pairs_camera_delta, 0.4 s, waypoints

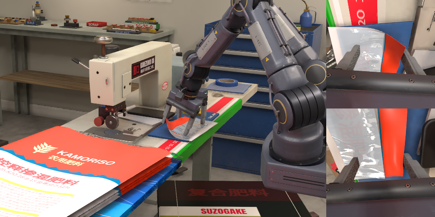R 104 39 1925, -2 96 27, -88 -15 45, 88. L 43 61 1786, -30 86 41, -83 -45 34, 80. Base. Camera 586, 2 -96 -28

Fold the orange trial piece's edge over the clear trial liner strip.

R: position x=+4 y=-4 z=-3 rotation rx=+3.8 ry=-1.8 rz=+6.6 grip=-7 | L: position x=+0 y=+2 z=+0 rotation rx=+0.0 ry=+0.0 rz=+0.1 grip=+1 | base forward=+0 left=+0 turn_left=+0.0
